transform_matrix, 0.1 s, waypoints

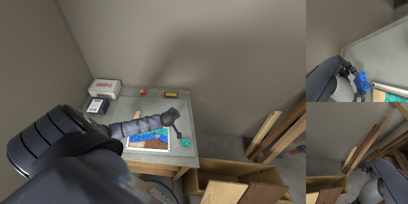R 487 -363 438, 0 0 -100, 100 0 0, 96, tips 15 -12 123, 21 106 124, 4 106 125, -13 107 122, -28 104 102. L 499 232 66, 10 40 -91, -97 24 0, 24, tips 15 -20 124, 16 -73 125, 7 -45 63, -10 -42 56, -22 -42 51. Head 40 50. Camera 109 50 737, 49 41 -77, 64 -77 0
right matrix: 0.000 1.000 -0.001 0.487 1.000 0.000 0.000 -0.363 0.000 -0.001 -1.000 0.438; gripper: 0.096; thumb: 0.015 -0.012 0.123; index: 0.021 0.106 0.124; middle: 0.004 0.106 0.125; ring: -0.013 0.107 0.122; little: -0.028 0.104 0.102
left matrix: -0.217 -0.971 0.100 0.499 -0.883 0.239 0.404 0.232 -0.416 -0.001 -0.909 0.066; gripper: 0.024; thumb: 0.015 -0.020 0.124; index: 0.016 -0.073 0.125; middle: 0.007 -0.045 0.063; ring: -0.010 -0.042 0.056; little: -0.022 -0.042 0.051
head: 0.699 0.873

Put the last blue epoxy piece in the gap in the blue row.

right matrix: 0.000 1.000 0.000 0.488 1.000 0.000 0.000 -0.363 0.000 0.000 -1.000 0.438
left matrix: 0.428 -0.880 -0.207 0.372 -0.798 -0.476 0.371 0.228 -0.425 0.006 -0.905 0.057; gripper: 0.009; thumb: 0.017 -0.040 0.120; index: 0.018 -0.052 0.120; ring: -0.010 -0.042 0.057; little: -0.021 -0.041 0.052
head: 0.692 0.873
